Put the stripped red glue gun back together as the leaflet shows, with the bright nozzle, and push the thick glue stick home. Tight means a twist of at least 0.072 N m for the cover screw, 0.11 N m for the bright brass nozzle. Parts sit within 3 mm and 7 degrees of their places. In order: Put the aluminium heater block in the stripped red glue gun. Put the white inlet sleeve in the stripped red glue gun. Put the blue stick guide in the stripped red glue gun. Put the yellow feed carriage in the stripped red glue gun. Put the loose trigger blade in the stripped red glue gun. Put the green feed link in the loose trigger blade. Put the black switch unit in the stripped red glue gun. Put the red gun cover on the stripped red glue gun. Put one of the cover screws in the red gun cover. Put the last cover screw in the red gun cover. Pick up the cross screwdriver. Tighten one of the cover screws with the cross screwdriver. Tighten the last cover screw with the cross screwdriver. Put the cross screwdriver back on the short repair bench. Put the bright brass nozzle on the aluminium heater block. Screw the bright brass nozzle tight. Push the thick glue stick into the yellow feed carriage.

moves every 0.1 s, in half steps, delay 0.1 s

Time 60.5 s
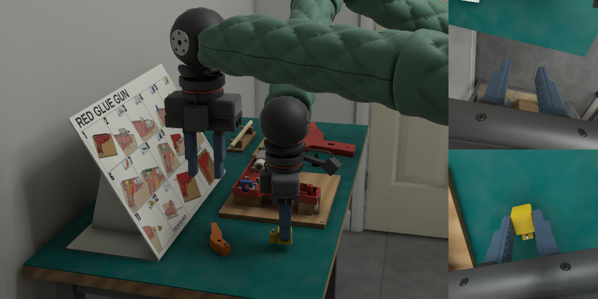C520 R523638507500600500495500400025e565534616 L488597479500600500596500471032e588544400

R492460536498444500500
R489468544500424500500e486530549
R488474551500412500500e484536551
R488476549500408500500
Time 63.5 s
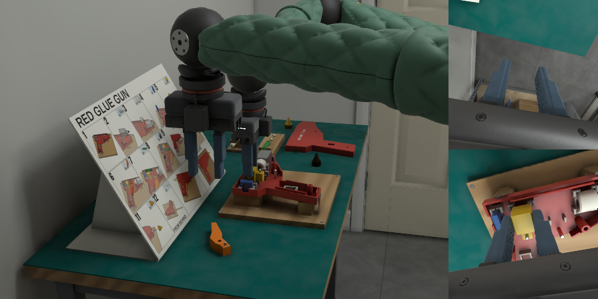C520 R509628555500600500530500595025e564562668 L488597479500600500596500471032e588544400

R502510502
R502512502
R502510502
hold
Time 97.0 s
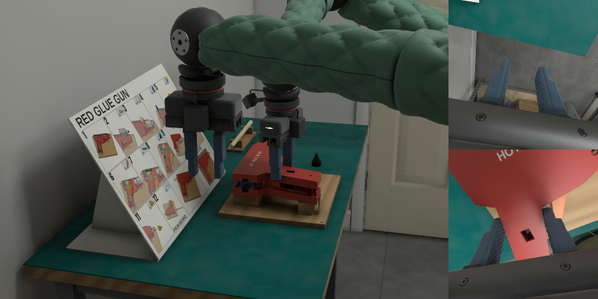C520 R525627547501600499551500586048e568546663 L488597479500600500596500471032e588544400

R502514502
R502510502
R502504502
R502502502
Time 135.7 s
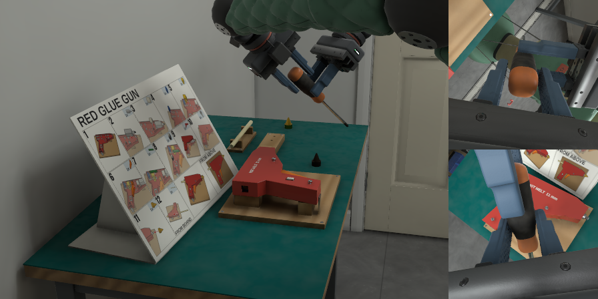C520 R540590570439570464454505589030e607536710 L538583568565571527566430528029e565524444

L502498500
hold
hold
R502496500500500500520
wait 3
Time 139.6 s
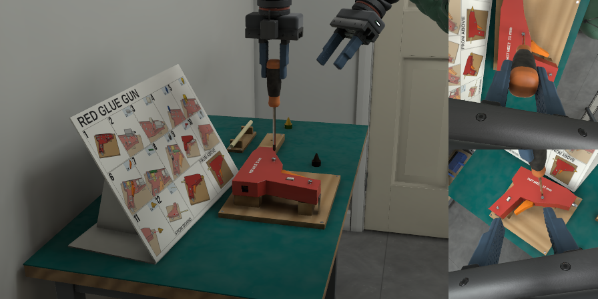C520 R552576576439570464454505589050e619532716 L522582571499600500593501464028e570512454

L502514498
L502512498
L502508498
L502510498500502500500
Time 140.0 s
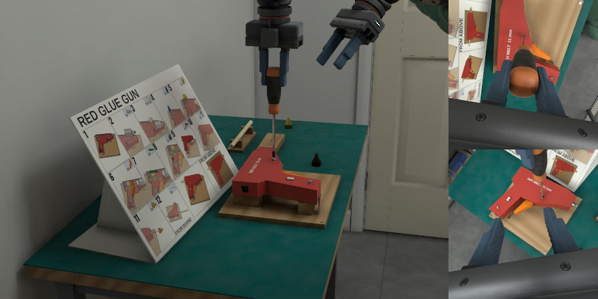C520 R552576576439570464454505589050e619532716 L522585571499600501593501464028e569513454

L502510498500514500500
L502510498500532500500e482518503
L500510498500568500500
L502510498500600500500
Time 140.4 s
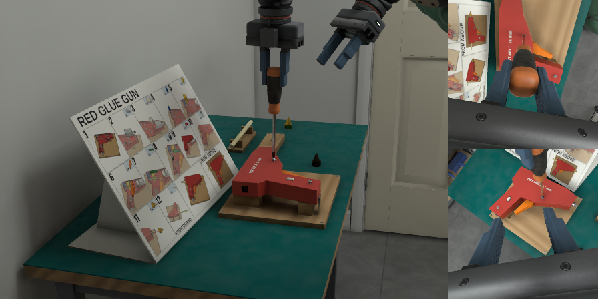C520 R552576576439570464454505589050e619532716 L523585571498600501589502454028e569514453

L502510498500616498500
L502510498500622498500e458564491
L502510498500622498500e462560494
L504510497500620498500e462560494
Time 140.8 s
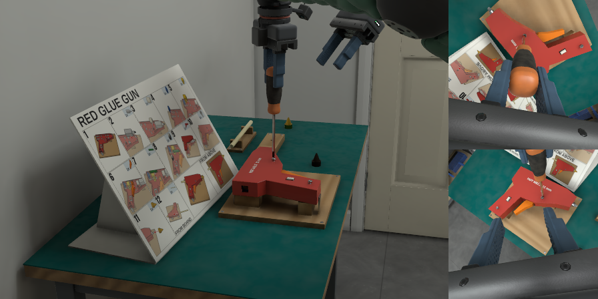C520 R552577576439571464454505589050e619532716 L522585571499600501520501402028e561526450

L504510497500620498500e463562496
L504510497500618498500e465558498
L504510497500620498500e468556501
L504510497500616498500e468554503
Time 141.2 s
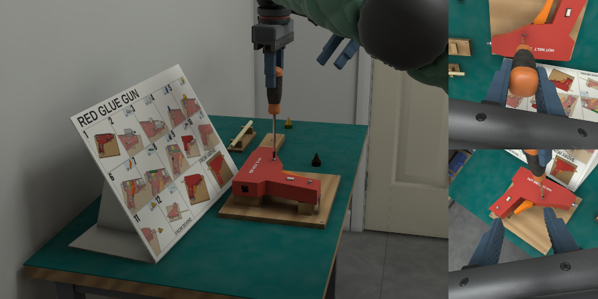C520 R552576576439570464454505589050e619532716 L523585571499600501447501415028e557534449

L504510497500616498500e468556505
L504510497500616498500e471554507
L502510498500614498500e473552507
L501510496498614498500e475550506
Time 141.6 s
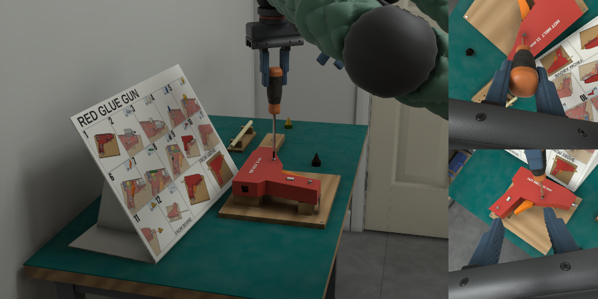C520 R552577576439571464454505589050e619532716 L523585571500600501401500484028e552542448

L501510496498614498500e475550508
L503510495498616498500e477548508
L503510495498614498500e477546510
L503510495497618496500e479544510
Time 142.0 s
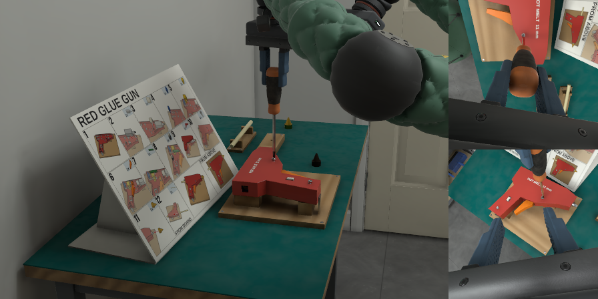C520 R552576576439570464454505589050e619532716 L523585571500600500421500562028e548550449

L501510496497616496500e480546512
L501510496498616498500e480546512
L501510496498616498500e480548512
L501510496498618498500e482544511
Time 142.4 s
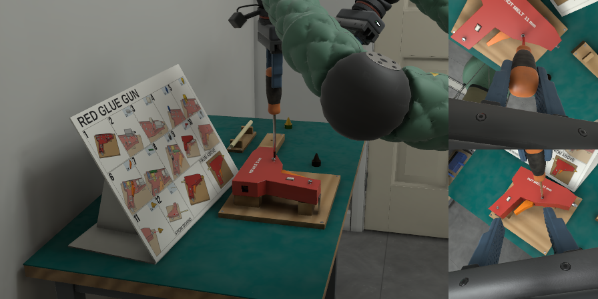C520 R552576576439570464454505589050e619532716 L523585571499600500494500600028e545557450

L502510498498614498500e484540513
L502510498496616501500e485540509
L501510496496610501500e488532510
L501508496498584498500e498502502
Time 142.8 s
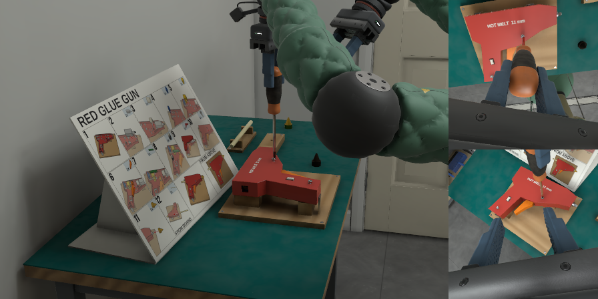C520 R552576576439570464454505589050e619532716 L523586571499600500570501571028e543564451

L502506498498552498500e504486499
L504506497498526500500
hold
hold
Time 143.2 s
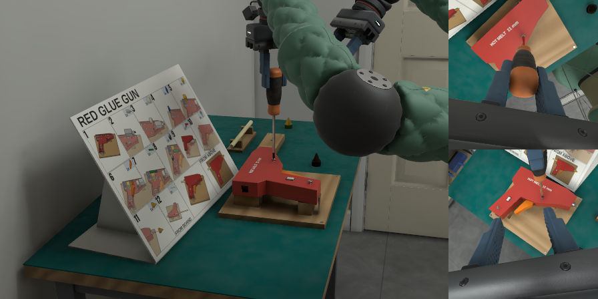C520 R552576576439570464454505589050e619532716 L523586571498600500594502535028e543562451

L502504498
L502492498500494498500
L502480498500484500500
L502478498500456500500
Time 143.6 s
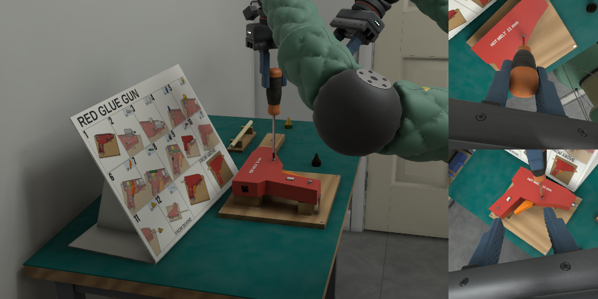C520 R552577576439571464454505589050e619532716 L522586571499600500593501536028e543562451

L504484497500428500500e505478505
L504492497500414500500e508474501
L504494497500408500500e508476501
L502496500500406500500
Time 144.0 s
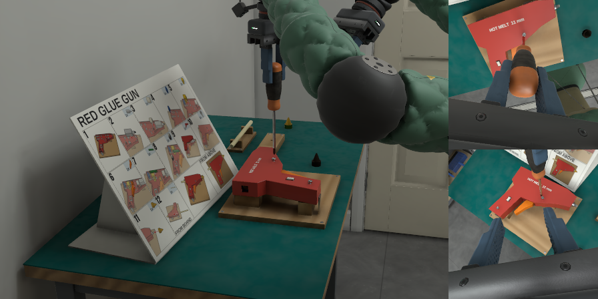C520 R552576576439570464454505589050e619532716 L523583570499600499568501573028e545556451

L502496500500404500500
L502494498500406500500e508476501
L502494498500406500500
L502494498500404502500e510474500
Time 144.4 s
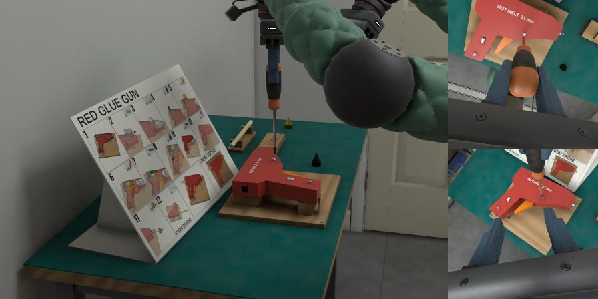C520 R552576576439571464454505589050e619532716 L523583571501600499506501600028e548551450

L504496499500404502500
L504494499502406500500e511474502
L502496500502406500500
L502494498500408500500
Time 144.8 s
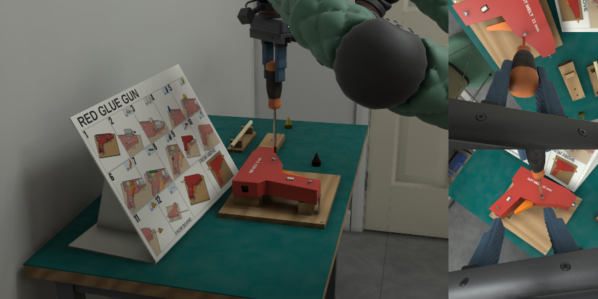C520 R552576576439570464454505589050e619532716 L523582571501600499440501580028e551544449

L502494498500408500500e511474504
L502494498500406502500
L502494500500404502500e515470506
L502496500500406500500
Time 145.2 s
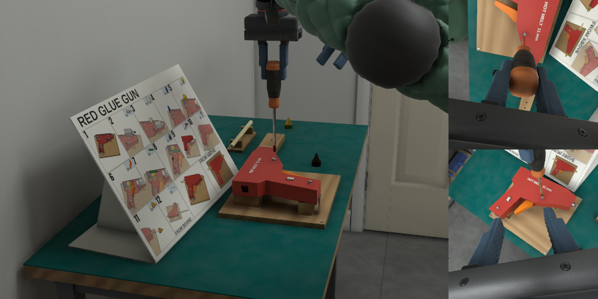C520 R552576576439571464454505589050e619532716 L523582571501600500403501523028e554537449

L502494500500406500500e514470508
L502494498500408500500
L502494498500406502500e516466509
L502496498500406500500
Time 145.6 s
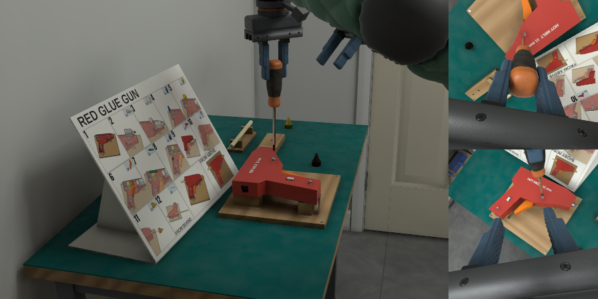C520 R552576576439570464454505589050e619532716 L522581571501600501410501456028e558530449

L502494500502406500500e518466513
L502494500500406500500
L502494498500406500500
L502494498500406502500e519464517
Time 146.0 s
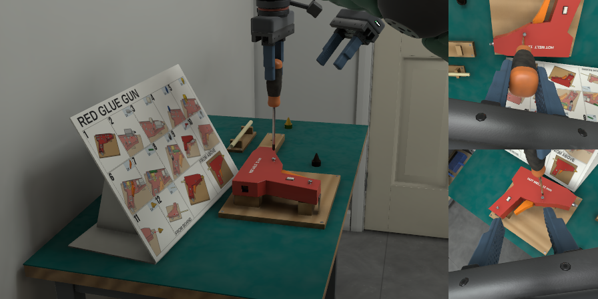C520 R552577576439571464454505589050e619532716 L522581571500600501459501409028e564521451

L502494498500406500500
L502494498500408500500e522462523
L502496498500414500500
L502494498500434500500
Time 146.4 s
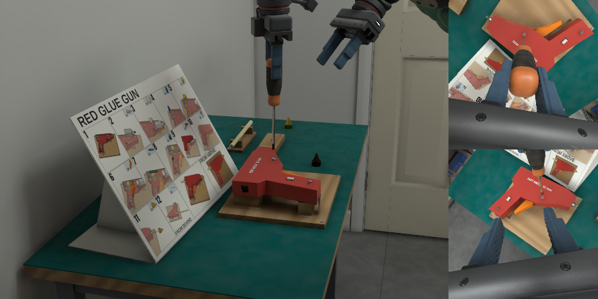C520 R552576576439571464454505589050e619532716 L522581571500600501527501404028e570512453

L502496498500456500500
L500496498500478500500
L502496498500492500500
L502496498500498500500
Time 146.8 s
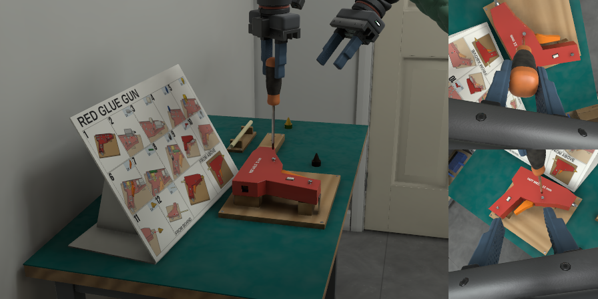C520 R552576576439570464454505589050e619532716 L522580571499600501559501419028e573508455

hold
hold
L504508499
L504516499502500500500
L502520498
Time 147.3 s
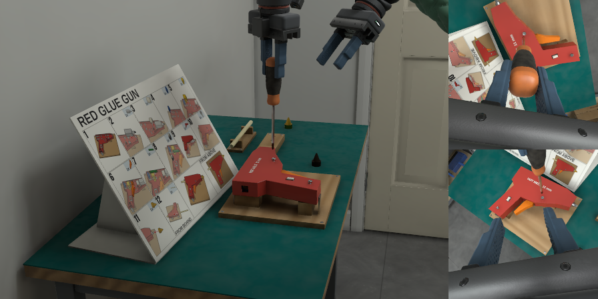C520 R552576576439570464454505589050e619532716 L522581571499600501560501420028e573508455

L502518498
L502514498
L502512498e490506510
L502508498
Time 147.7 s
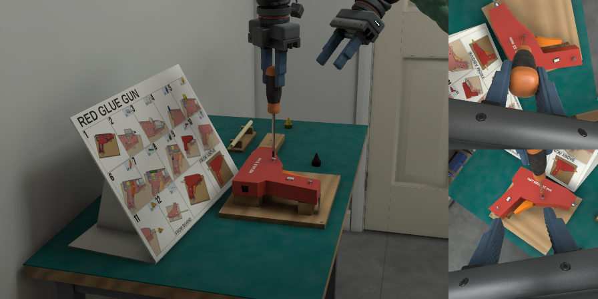C520 R552576576439571464454505589050e619532716 L522585571500600501560501420028e572509455

L502506500500502500500
L500506500502514500500
L500506500502532500500
L500506500502566500500
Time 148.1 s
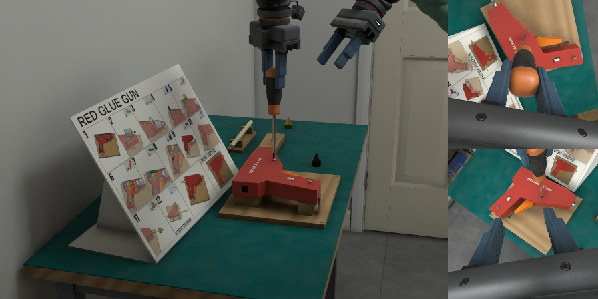C520 R552576576439570464454505589050e619532716 L522586571500600501557501418028e571509455

L502506500502598500500e459556487
L502506498502614500500
L502506498502616500500e457562487
L502506498502618500500
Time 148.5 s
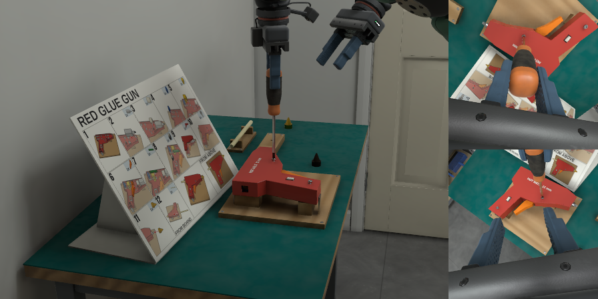C520 R552577576439570464454505589050e619532716 L522586571500600500498500400028e566518452

L504508499502618500500e461560495
L504508499502620498500e463558496
L504504497500618498500e465556498
L504504497502618498500
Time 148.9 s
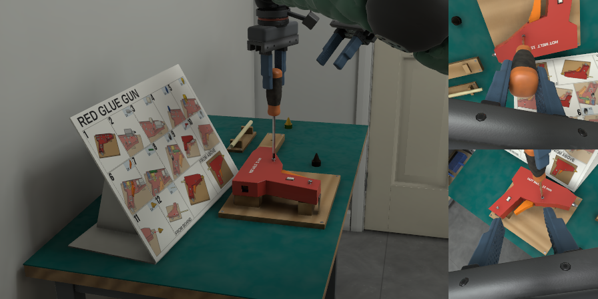C520 R552576576439570464454505589050e619532716 L522586571501600500423500437028e559528450

L504504497502620498500e468556501
L502504498500620498500
L504506497500618498500e472550505
L504504497500618498500
